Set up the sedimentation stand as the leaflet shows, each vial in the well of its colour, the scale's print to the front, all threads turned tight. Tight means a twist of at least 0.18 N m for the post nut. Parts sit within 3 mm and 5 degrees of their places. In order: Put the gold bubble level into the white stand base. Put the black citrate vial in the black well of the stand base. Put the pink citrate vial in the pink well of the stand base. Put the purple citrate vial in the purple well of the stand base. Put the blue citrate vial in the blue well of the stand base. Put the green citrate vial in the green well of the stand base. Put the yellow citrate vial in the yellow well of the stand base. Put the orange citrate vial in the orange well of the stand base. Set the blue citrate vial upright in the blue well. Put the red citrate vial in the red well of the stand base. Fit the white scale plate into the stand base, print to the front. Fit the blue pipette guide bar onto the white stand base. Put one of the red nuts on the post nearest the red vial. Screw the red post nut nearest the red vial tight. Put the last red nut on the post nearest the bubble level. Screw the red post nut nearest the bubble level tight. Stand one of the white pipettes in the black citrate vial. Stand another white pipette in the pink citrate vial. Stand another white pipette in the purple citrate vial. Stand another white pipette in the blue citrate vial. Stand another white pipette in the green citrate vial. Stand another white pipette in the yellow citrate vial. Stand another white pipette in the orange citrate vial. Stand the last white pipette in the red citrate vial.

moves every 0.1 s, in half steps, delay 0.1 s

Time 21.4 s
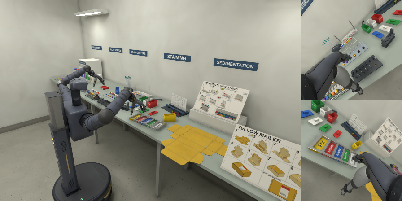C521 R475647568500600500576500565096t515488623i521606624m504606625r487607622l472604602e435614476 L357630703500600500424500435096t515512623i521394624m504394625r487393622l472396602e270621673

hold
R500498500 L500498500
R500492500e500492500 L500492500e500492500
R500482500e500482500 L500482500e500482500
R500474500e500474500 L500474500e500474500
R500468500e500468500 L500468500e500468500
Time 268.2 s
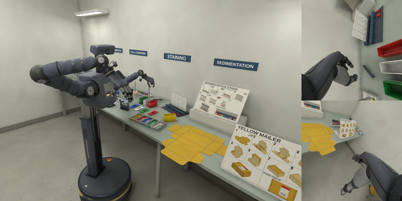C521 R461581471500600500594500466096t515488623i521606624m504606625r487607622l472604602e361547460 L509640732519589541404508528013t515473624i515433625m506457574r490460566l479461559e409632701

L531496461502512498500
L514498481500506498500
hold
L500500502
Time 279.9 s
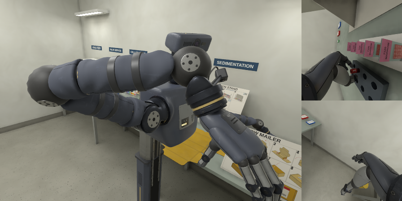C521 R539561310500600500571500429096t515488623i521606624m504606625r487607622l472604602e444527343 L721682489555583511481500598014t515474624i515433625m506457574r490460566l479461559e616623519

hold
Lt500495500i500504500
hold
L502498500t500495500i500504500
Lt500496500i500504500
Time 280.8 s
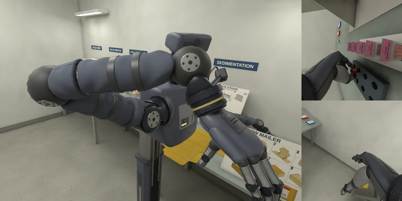C521 R539561310500600500571500429096t515488623i521606624m504606625r487607622l472604602e444527343 L721681489555583511481500598005t515467625i515439626m506457574r490460566l479461559e616623519

Lt501490497i502509497m500500497r500500497l500500497
Lt501489496i502511496l501500497
Li501510497m500500497r500500497
Lt501489497m500500497r500500497l501499498
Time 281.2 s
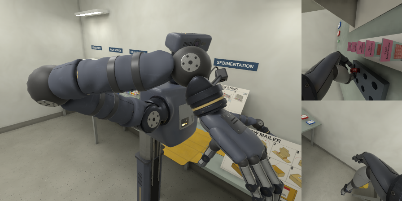C521 R539561310500600500571500429096t515488623i521606624m504606625r487607622l472604602e444527343 L721682489555583511481500598003t516466624i516440625m506456571r491460563l479461556e616623519

Li501510497m500500497l500500498
Lm500500497r500500497l500500498
L500490500m500500497l500500498
L500476500m500500497r499500497l500499498
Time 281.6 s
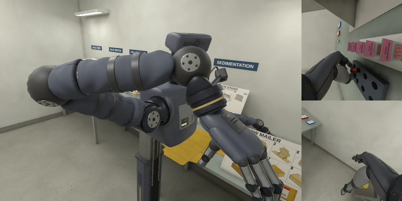C521 R539561310500600500571500429096t515488623i521606624m504606625r487607622l472604602e444527343 L721681489555583511481500598003t516465624i516440625m506456567r491460560l479460554e616623519

L498462502
L498454502m500500497r500499498l500499498
L493450509500496500500e493472533
L482448522500490500500
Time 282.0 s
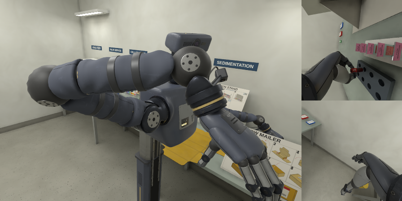C521 R539561310500600500571500429096t515488623i521606624m504606625r487607622l472604602e444527343 L720672489555583511480500598003t516465624i516440625m506456564r490459557l479459552e615618524

L469440539500484500500t500490497m500499499r499499499l500499499
L458430550500476500500
L453426556500470500500
L451426558500468500500r500498499
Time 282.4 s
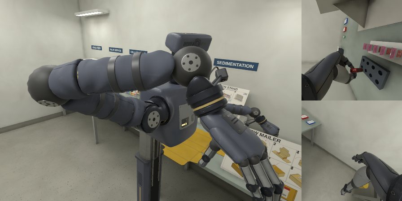C521 R539561310500600500571500429096t515488623i521606624m504606625r487607622l472604602e444527343 L712657500553582520464500593003t515465624i516440625m506455563r490459556l478458551e605612536

L453430558500468500500
L455434558500472502500
L460448550500478502500
L471464537500488500500
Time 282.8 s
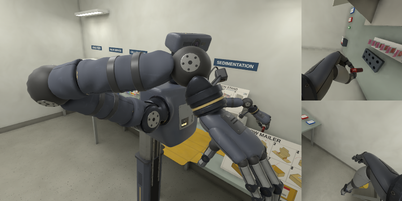C521 R539561310500600500571500429096t515488623i521606624m504606625r487607622l472604602e444527343 L702643512547583530446500584003t515465624i516440625m506455563r490457556l478458551e593611541

L482480522500494500500
L493492509
hold
hold
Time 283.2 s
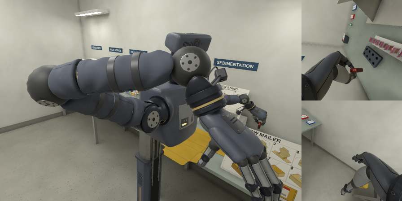C521 R539561310500600500571500429096t515488623i521606624m504606625r487607622l472604602e444527343 L699641515547583531444500583003t515465624i516440625m506455563r490457556l478458551e590611541

hold
hold
B497500500
B493500500
B487500500
